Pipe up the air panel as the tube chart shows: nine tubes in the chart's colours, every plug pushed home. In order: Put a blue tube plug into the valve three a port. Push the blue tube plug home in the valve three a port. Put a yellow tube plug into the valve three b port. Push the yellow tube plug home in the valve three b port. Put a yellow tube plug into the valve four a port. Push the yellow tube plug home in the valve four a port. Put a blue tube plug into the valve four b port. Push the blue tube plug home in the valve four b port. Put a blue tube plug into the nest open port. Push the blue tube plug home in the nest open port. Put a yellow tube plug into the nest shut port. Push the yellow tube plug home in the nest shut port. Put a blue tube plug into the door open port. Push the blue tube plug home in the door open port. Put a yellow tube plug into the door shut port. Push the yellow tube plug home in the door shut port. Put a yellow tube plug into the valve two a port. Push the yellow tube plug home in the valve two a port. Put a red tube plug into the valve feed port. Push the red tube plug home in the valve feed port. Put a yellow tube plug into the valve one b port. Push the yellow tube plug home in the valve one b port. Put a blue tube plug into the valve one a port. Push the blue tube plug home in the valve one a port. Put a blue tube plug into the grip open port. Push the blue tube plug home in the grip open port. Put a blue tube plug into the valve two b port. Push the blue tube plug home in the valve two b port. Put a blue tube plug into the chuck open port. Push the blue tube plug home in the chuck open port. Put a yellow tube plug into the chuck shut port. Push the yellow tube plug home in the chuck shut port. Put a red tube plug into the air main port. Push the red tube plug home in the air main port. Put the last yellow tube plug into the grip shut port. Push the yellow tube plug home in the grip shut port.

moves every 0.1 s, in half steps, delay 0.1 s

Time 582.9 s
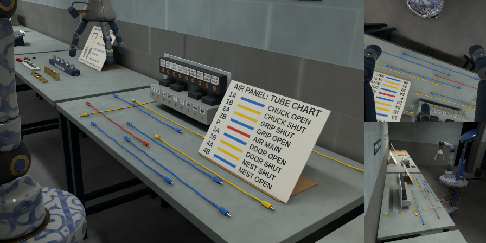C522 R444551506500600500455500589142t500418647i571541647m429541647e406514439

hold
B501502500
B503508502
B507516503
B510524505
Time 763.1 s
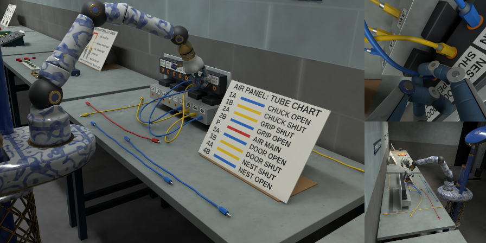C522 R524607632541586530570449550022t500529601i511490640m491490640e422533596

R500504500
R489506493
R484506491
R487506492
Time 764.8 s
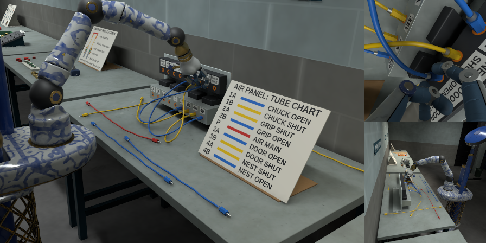C522 R521608630542586530570449550031t500529601i519509646m482509645e419530594

Rt500500501m501500501
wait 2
R495484498t500500501
R487464500
R468448517500494500500e468484498
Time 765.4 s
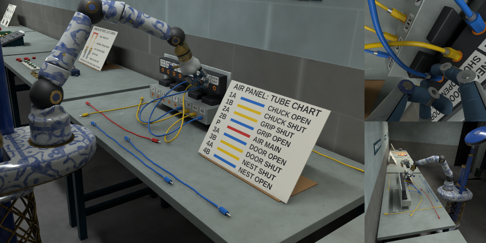C522 R521607630542586530570449550029t500529602i517509646m483509647e419530594

R449442543499488503500e458482502
R437460575497482503500
R433484593495480504500
R430498603497478503500
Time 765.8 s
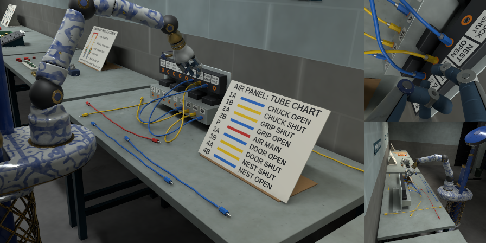C522 R509596641538587533565450557029t500529602i517509646m483509647e410527595

R429500605497476503500
R428500603499476503500
R430500605499476503500
R430502605499476503500
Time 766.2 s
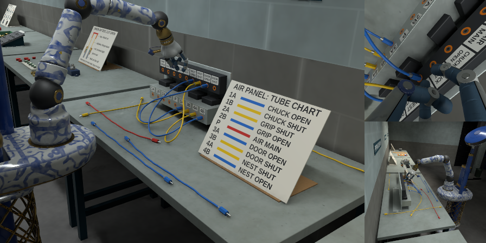C522 R496596660531588536557452567029t500529602i517509646m483509647e407527598

R428504603499476503500e485520537
R428506603501476502500e486524539
R428508603503476501500e490526539
R432510604503476501500
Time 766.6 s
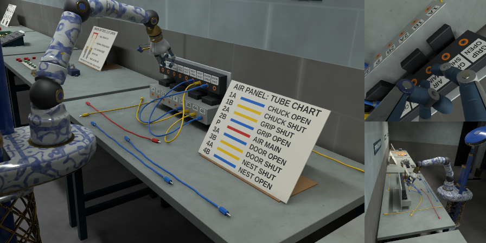C522 R481597681524589539545454577029t500529602i517509646m483509647e404531605

R430510603503476501500
R430510603503476501500
R430514603504476501500
R434530597504476501500
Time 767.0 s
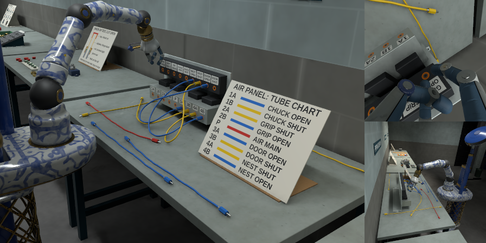C522 R464599705515589544530454583029t500529602i517509646m483509647e403541617

R441550586504474501500
R458582563506474498500
R475608538506474498500
R484620522506476500500e515536520
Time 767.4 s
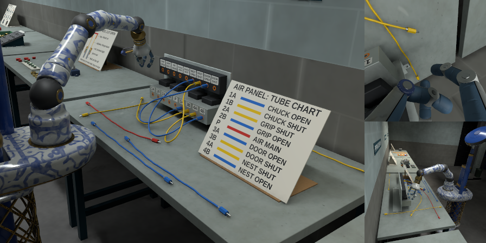C522 R453610721508588547516452586029t500529602i517509646m483510647e405549623

R491622516506478500500e520540521
R492614513506480498500
R495598510506482498500
R496572506504488499500
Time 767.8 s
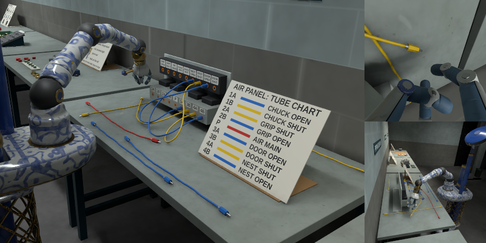C522 R450634725500586551502449586029t500529602i517509646m483510647e408557627

R499544503504492499500
R500520500
hold
hold
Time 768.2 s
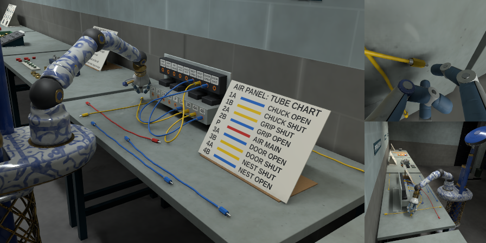C522 R449645727497585553496447585029t500529603i517509646m483510647e412562629

hold
R499508496492504501500
R497518491481506500500
R497526491477506500500
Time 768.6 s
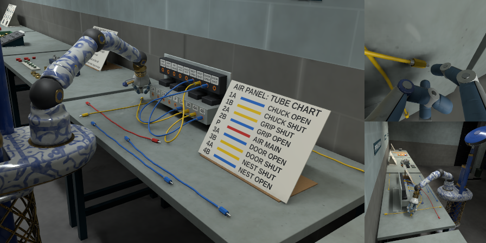C522 R449645726498586551497449586029t500529602i517509646m483510647e411563629

R499530490478506499500
R500524494485504499500
R499516498
hold
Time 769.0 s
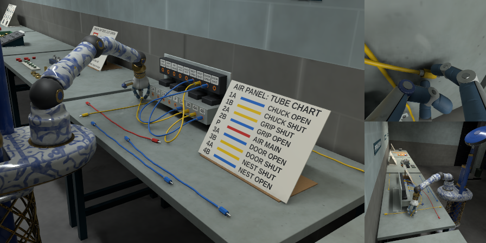C522 R449651724500592538500462592029t500529602i517509646m483510647e409570633

R500502500
hold
hold
Ri491495501m508495500
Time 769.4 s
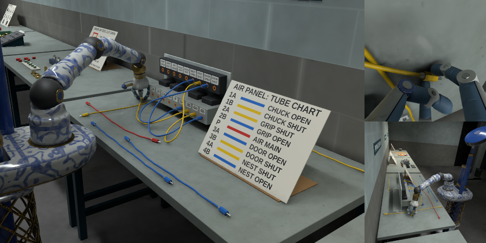C522 R449652724500593538500462593029t500529603i517509646m483510647e409571633

Ri483491492m517490491
Ri482490490m518490490
Ri481491488m519491488
Ri480495488m521496488
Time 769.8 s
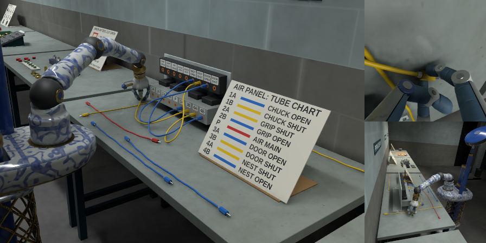C522 R449652724500593538500462593020t500529602i512502645m488502644e409571633

Ri478499488m522499488
hold
Rt500500499
hold
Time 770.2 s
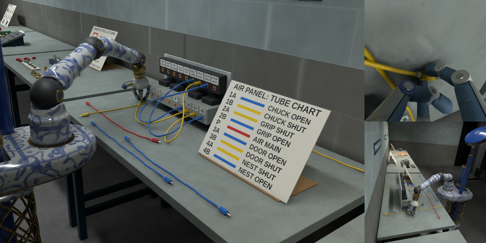C522 R449652724500593538500462593019t500529602i512502644m488501644e409571633

hold
hold
R500484500
R499462496
R495434479498504501500
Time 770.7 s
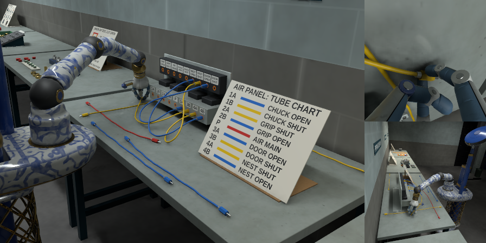C522 R449650724500593538500462593019t500529602i511502644m488501644e409570633

R489416455498512501500
R481414428496526501500
R475424409494536502500e429394448
R473430397494540502500
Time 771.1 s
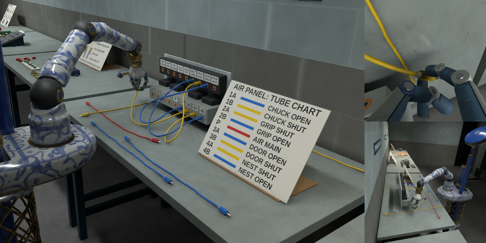C522 R445633711505593536515464592019t500529601i511502644m488501644e399548624

R472434395494540502500
R474434395496540499500
R477436396496538499500
R488438392496538501500
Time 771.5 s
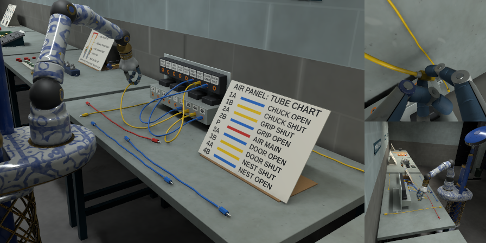C522 R440619689514594532540465585019t500529601i511502644m488501644e386531608

R504442391498536501500
R524448392497530499500
R539454393496522499500
R554460394496518501500e511472433
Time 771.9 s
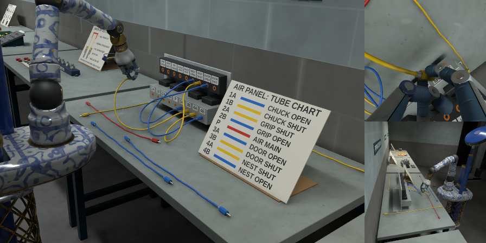C522 R444608666521594528557465575019t500529602i511502644m488501644e383520590

R563464395496516501500e516476437
R565466399498514501500e520480440
R567466401498516501500
R569468400497516499500
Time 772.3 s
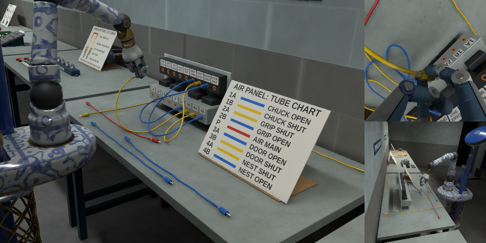C522 R457601646523594526564466568019t500529601i511502644m488501644e387516577

R573470399497516499500
R575476400497518499500
R578482401498518501500
R581488404498520501500
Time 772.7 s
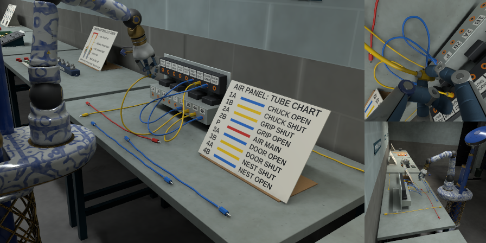C522 R471597628526594523571466561019t500529602i511502644m488501644e391514569

R584492407497520499500
R585496409497522499500e521512548
R586496411497522499500e532516555
R589498416499524498500e545522556
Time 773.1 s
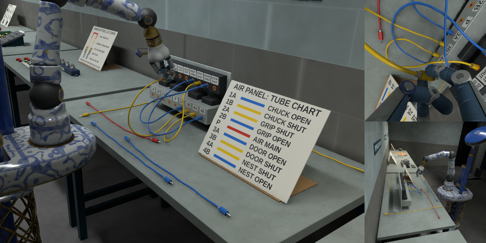C522 R490595606528594518580467549019t500529601i511502644m488501644e396517577

R593500427499522498500
R596504473496506501500
R595510524495488504500
R584520570497476503500
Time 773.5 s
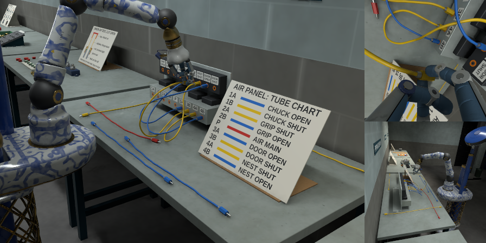C522 R510596600527595515583469546019t500529601i511502644m488501644e413525589

R569526590499474503500
R556540582499482503500e566562543
R549550561
R537544540
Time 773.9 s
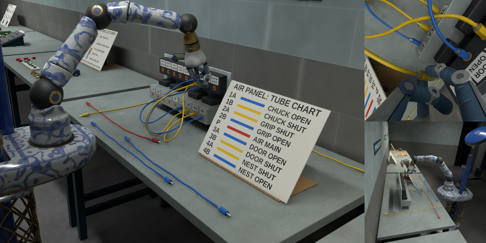C522 R522602614522596516578472556019t500529602i511502644m488501644e425535596

R522528522
R510512511
hold
R501500502501500497500
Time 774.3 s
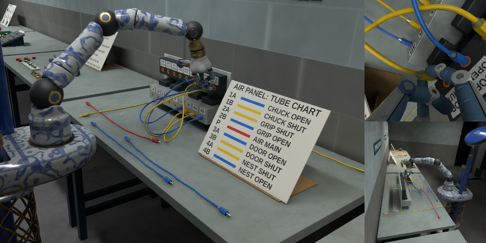C522 R526608618523596517578472556019t500529601i511502644m488501644e431541599

R498500501
hold
hold
R500498500
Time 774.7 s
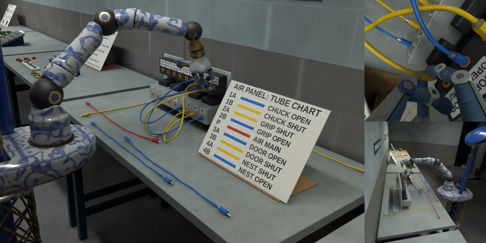C522 R526608618524596517578471556019t500529602i511502644m488501644e431541599

hold
hold
hold
hold
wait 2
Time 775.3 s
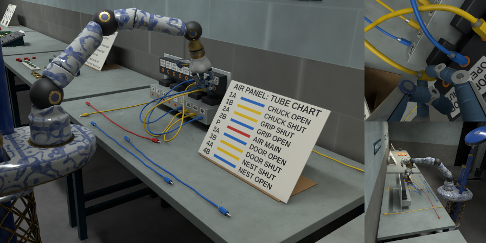C522 R526608618524596517578471556019t500529601i511503644m488501644e431541599

hold
hold
hold
hold
hold
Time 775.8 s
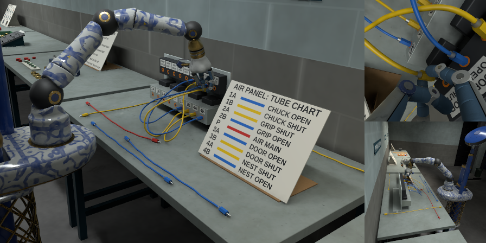C522 R526608618524596517578471556019t500529602i511503644m488501644e431541599

hold
hold
hold
hold
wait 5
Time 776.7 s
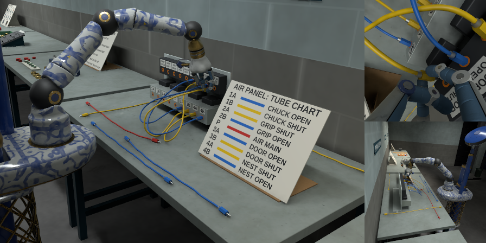C522 R526608618524596517578471556019t500529602i511503644m488501644e431541599

hold
hold
hold
hold
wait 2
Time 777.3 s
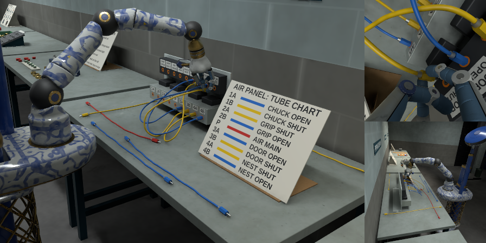C522 R526608618524596517578471556019t500529601i511503645m488501644e431541599

R503500501506494492500
R508500504511488482500
R510498503512488481500
R510498505510490486500
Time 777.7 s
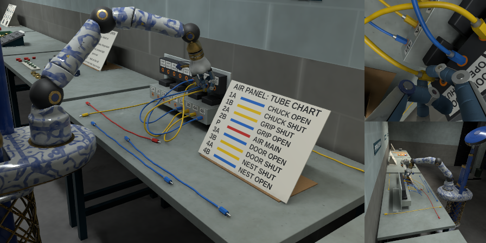C522 R527608619530592523572462558019t500529602i511503645m488501644e429539598

R510498505506496492500
R508498506
R506500504
R506500504
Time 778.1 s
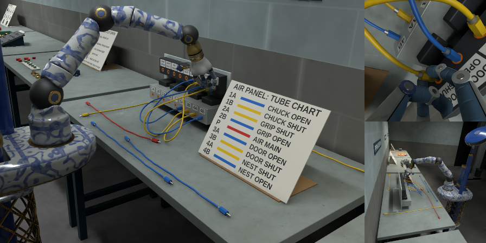C522 R529607620534590528568456559019t500529601i511503645m488501644e428537596

hold
hold
hold
hold
R504500499
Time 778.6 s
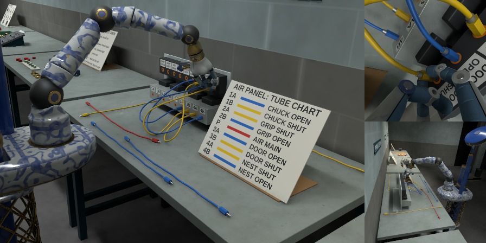C522 R530607621534590528568456559019t500529601i511503645m488501644e429537596

R506500500
R507500502
R508500504
R508500506
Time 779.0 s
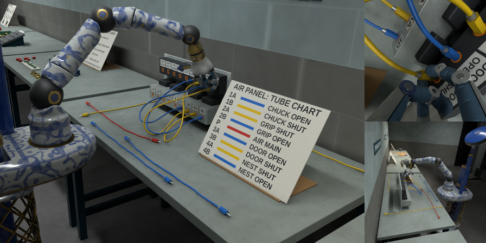C522 R530607621534590528568456559019t500529602i512502644m488501644e430538596

R509500507
R509502507
R509502507
R503500503503502497500
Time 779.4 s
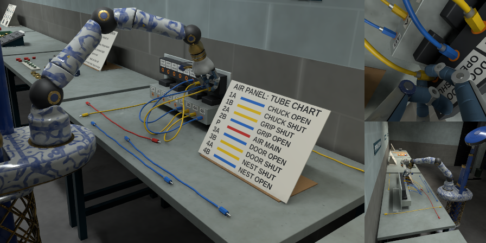C522 R532607622534590527568456559019t500529601i512501644m489500643e431539597

R498500501504506494500
R497500499
R500502500502502499500
hold
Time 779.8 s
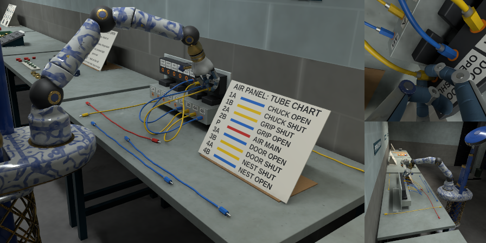C522 R531607622537589528569454556019t500529602i512501644m488500643e429538597

R500500500
hold
hold
hold
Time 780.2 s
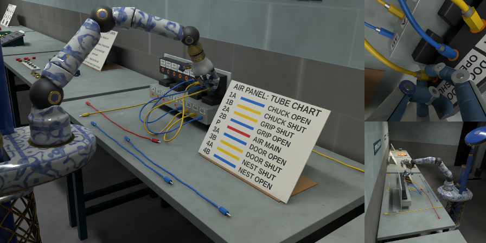C522 R531607622537588529569453556019t500529601i512501644m488500643e429538596

Rt500500501i508505499m492505499
Rm491505499
Ri509505499m491505499
Ri509506500m490506500
Ri502504502m498504502
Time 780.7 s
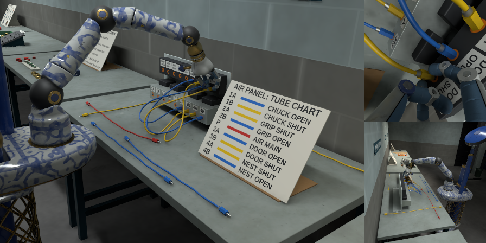C522 R532607622537588529569453556028t500529602i518505642m482504642e429538596

Rt500500499i497503504m502503504
Rt500499498i495501503m506501503
Rm505501502
Ri497500501
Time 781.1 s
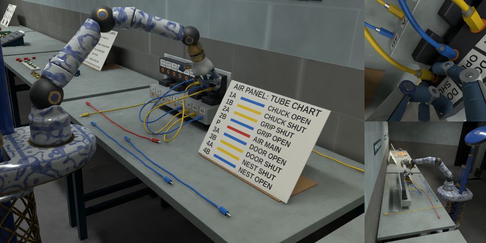C522 R531607622537588529569453556031t500528601i519509646m481509646e429538596

Rt500500501
hold
Rt500501502
hold
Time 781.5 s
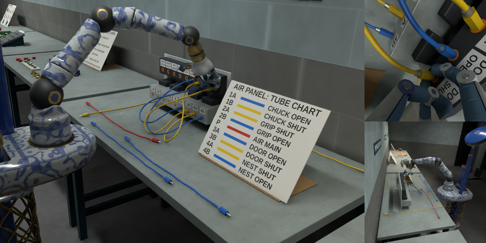C522 R531607622537588529569453556028t500528602i517510647m483509646e429538596

hold
hold
hold
hold
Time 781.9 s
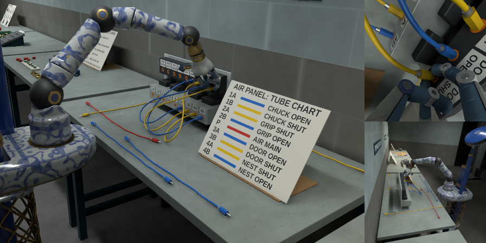C522 R531607622537588529569453556029t500529603i517510647m483509646e429538596

hold
hold
hold
hold
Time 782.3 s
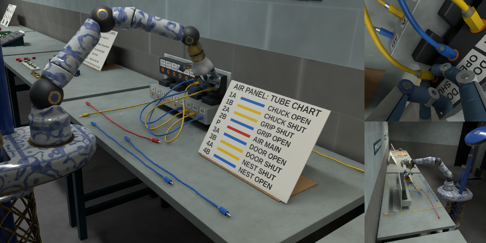C522 R531607622537588529569453556029t500529603i517510647m483509646e429538596

hold
R489502493503504497500
R478502486504506494500
R475500483504508494500
R479500488505506496500
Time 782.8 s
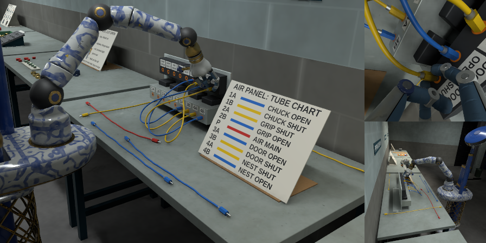C522 R529608620540587530569450553029t500529603i517510647m483509646e425534595

R489502493e485492501
Re494500506
hold
hold
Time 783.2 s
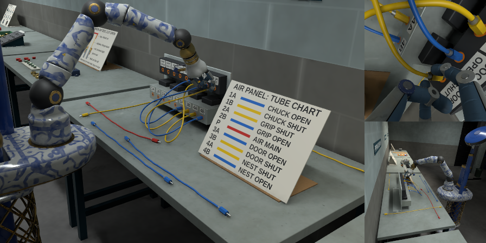C522 R527608619542586530569448550029t500529603i517510647m483509646e423533595

hold
hold
Ri485491494m515492494
Ri484491493
Ri484491492m514492494
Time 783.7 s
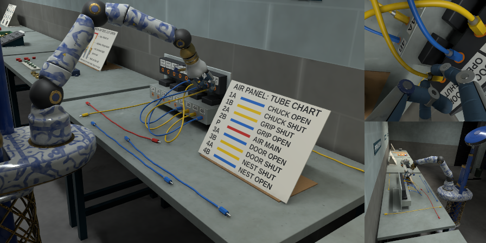C522 R527608619541586530570449550025t500529603i514508646m486508645e423533595

Ri482493490m516494493
Ri481493488m517495492
Ri482494489
Rt500499499
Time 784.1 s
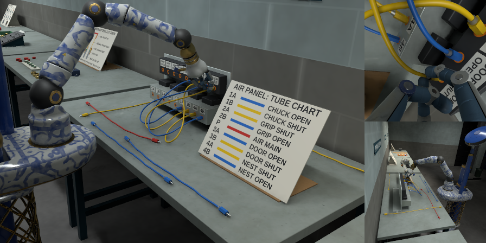C522 R527608619541586530570449550017t500529603i510503645m490502645e423533595

Rt500499498
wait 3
R504500505
R511498509
R517498511
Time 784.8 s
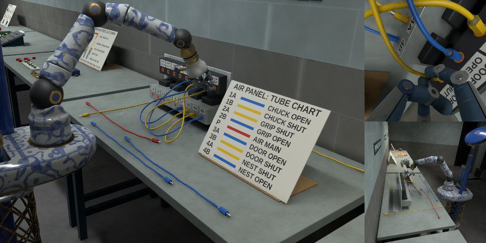C522 R527608619541586530570449550016t500528601i510501644m490501645e423533595

R519498512
R520500516
R520500516
R520500516t500500499i483505493m515507495
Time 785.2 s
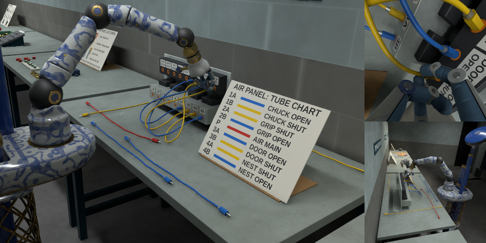C522 R530607621541586530570449550020t500528601i510492641m490491641e426536596

R520502516i484508495m515510497
Ri482507493m516508495
Rt500500501m516508496
R512504511
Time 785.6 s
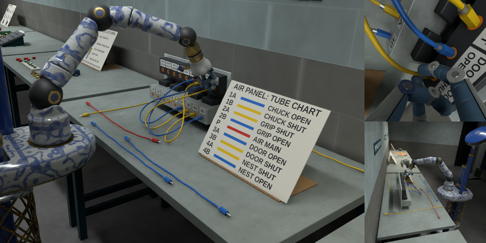C522 R531607622541586530570449550021t500528600i510490640m490490641e427537597

hold
R510504509
R499504503
R489506493
R484506491
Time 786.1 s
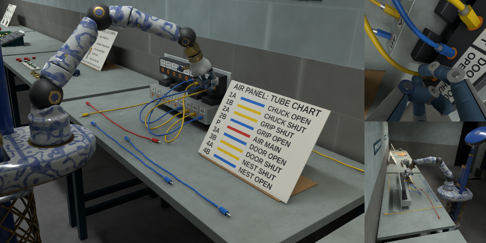C522 R530607621541586530570449550018t500528601i510494642m490494642e426535596

R487504492
R492504496
hold
R497500499
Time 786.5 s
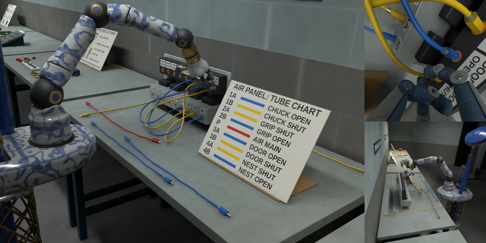C522 R529608620541586530570449550016t500528601i509501644m490500645e424534595

hold
Rt500501502i501502498m498503499
Ri509505499m491505499
Rm491504499
Ri509504499m490504499
Rt500499498i505504502m495505501
